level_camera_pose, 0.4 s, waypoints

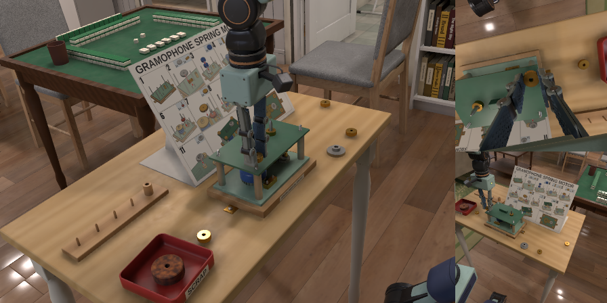R 8 472 749, 1 100 1, -56 1 -83, 25. Camera 611, -5 53 85, 100 10 0
R502618437501600501444501417025

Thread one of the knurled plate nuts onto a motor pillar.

R502620437501600501444501417016
